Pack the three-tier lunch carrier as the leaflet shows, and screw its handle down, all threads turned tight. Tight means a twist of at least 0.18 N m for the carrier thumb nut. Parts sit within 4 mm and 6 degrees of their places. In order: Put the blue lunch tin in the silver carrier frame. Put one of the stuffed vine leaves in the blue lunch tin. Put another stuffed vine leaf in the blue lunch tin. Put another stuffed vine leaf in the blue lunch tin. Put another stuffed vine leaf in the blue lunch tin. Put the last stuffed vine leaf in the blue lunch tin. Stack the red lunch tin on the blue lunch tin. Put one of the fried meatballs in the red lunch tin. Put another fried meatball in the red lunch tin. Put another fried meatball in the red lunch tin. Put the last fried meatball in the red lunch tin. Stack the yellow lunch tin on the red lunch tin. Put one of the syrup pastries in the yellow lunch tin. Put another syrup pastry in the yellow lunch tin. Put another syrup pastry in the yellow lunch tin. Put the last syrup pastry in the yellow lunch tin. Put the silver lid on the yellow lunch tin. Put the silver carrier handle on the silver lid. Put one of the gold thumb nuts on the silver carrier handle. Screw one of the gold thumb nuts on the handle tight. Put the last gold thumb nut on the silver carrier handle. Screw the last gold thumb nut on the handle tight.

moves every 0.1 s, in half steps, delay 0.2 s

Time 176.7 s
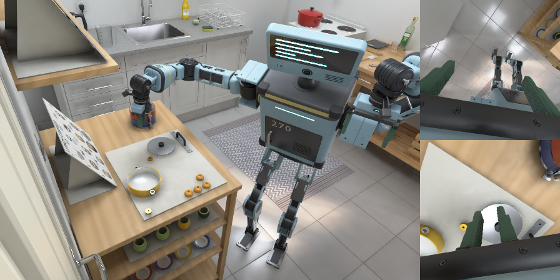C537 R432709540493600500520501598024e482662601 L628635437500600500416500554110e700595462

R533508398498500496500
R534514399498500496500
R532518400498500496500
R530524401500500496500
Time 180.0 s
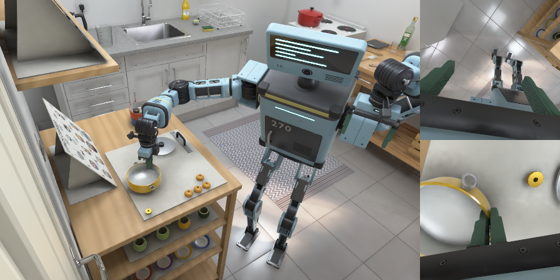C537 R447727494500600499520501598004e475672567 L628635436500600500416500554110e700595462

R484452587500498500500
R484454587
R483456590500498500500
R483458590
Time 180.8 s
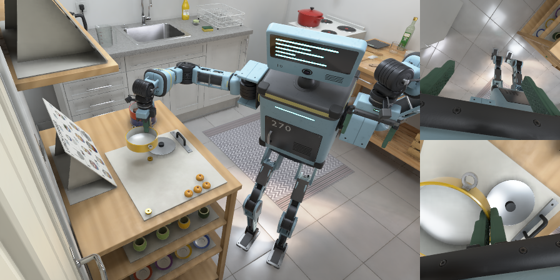C537 R440706532500600499517501599004e481662598 L628635437500600500416500554110e700595462

R482464592498498501500
R483466594
R483466594500498500500
R483468594e524496533
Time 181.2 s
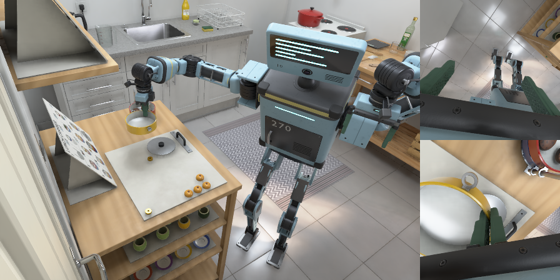C537 R435698553500600499515501599004e487658610 L628635436500600500416500554110e700595462

R481470595500498500500e522500529
R481472595
R481474595
R482480597500498500500
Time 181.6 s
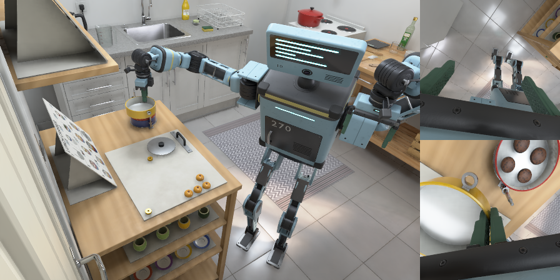C537 R431691574500600499513501599004e492657617 L628635436500600500416500554110e700595462

R482482597e521476519
R482486597e519464515
R483498594501498502500e514468511
R483512585
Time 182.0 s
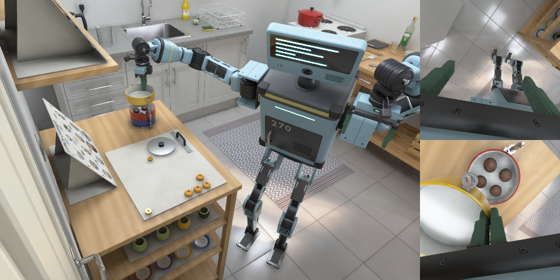C537 R427686596500600499512501599004e496654622 L628635436500600500416500553110e700595462

R487526558
R493534526
R499522507
hold
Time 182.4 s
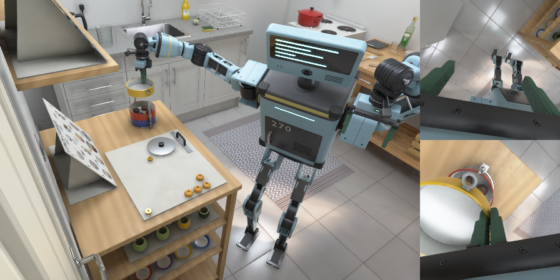C537 R423689613500600499511501599004e499650623 L628634437500600500416500554110e700595462

hold
hold
R499518498497500499500
R501536497497502499500
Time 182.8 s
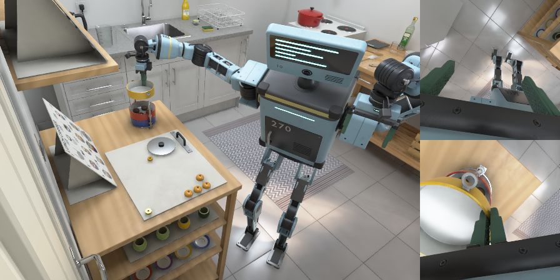C537 R423692614499600500511500599004e499650624 L628635437500600500416500554110e700595462

R502540499
R500538500
R499536498498500501500
R499534498
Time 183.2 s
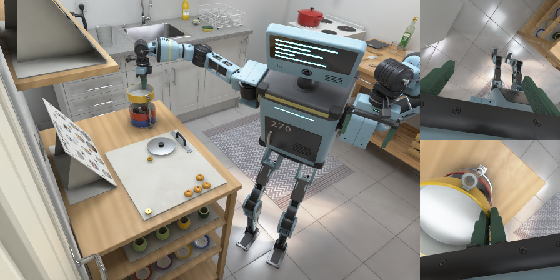C537 R423698614500600499512501599004e500651625 L628635437500600500416500554110e699595462

R502532499
R502528499
R500516500
R500504500
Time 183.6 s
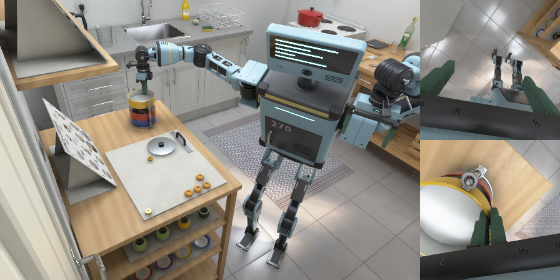C537 R423706614500600499512501599004e500652625 L628635437500600500416500554110e699595462

hold
hold
hold
R500510500
R500522500
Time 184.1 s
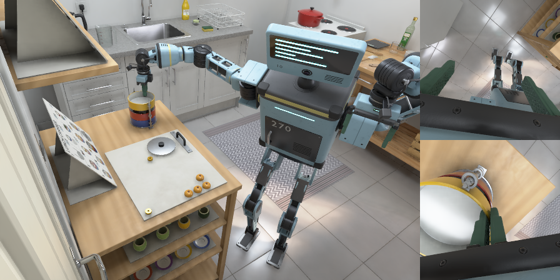C537 R423709614500600499512501599004e500652625 L628635437500600500416500554110e699595462

R500524500
R500520500
R502512499
hold
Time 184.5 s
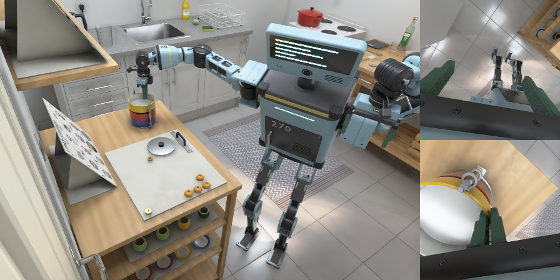C537 R423712614500600499512501599004e500652625 L628635437500600500416500554110e699595462

hold
hold
R500502500500500500516
hold
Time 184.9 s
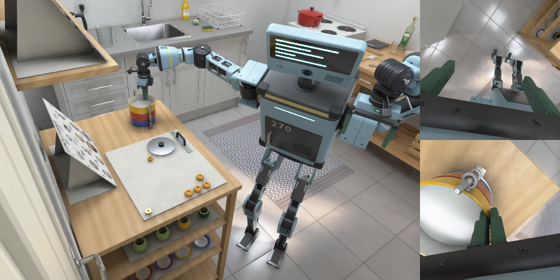C537 R423714614499600499512501599004e500653625 L628635437500600500416500554110e700595462

hold
hold
R500488500
R500468500e501502502
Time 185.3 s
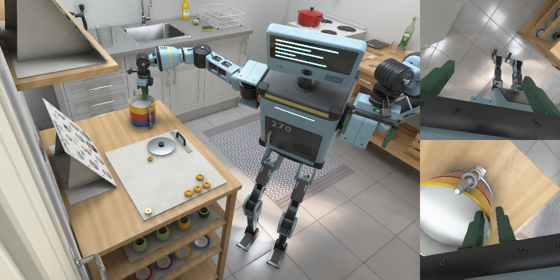C537 R423714614499600499512501599020e500653625 L628635437500600500416500554110e699595462

R504444494e502500504
R510426484
R523426466500500500526
R539442440
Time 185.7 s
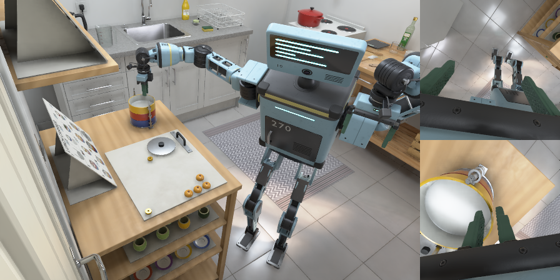C537 R424705613499600499512502599020e501652626 L628634437500600500416500554110e700595462

R547460422
R553476414499498498500e514496511
R555488411e508502507
R555496411e504502503
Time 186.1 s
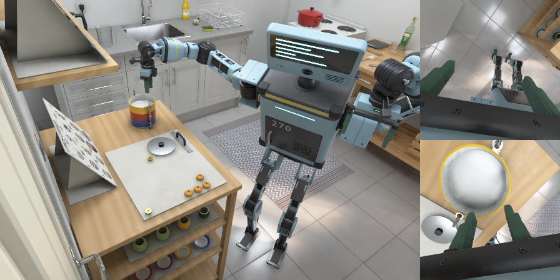C537 R433693599499600499512501599046e504649628 L628635436500600500416500554110e700595462

R555500411e497502499
R556506408e489504492
R556508408499498498500e485504488
R554512409e480506483
